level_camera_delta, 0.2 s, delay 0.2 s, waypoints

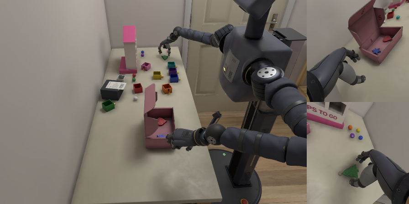R 78 804 1671, 0 100 -1, -81 1 58, 65, tips 15 7 124, 24 87 125, 7 87 125, -10 40 66, -21 39 60. L 99 718 624, -8 97 23, 89 17 -43, 55, tips 15 -12 124, 24 -81 126, 6 -82 125, -10 -40 66, -21 -39 59. Base. Camera 849, -1 62 79, 100 2 0

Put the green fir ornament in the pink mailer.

R499531501500500500501t500500500i500500500m500500500r500500500l500499499 L500499500500500500501t500499500i500500500m500500500r500500500l499500499 B500500500
